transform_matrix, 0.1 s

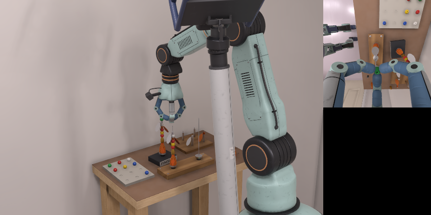R 420 39 212, 1 0 -100, 86 -51 1, 9, tips 0 -12 132, 11 7 132, -11 6 132. Base. Camera -991 1041 937, 77 -53 -36, -57 -82 -2
matrix: 0.511 0.859 0.011 0.420 0.859 -0.511 0.003 0.039 0.008 0.008 -1.000 0.212; gripper: 0.009; thumb: 0.000 -0.012 0.132; index: 0.011 0.007 0.132; middle: -0.011 0.006 0.132
base: 0.000 0.000 0.000

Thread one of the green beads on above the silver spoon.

matrix: 0.511 0.860 0.006 0.417 0.860 -0.511 -0.002 0.034 0.001 0.006 -1.000 0.207; gripper: 0.000; thumb: 0.000 -0.009 0.130; index: 0.008 0.004 0.129; middle: -0.006 0.004 0.130
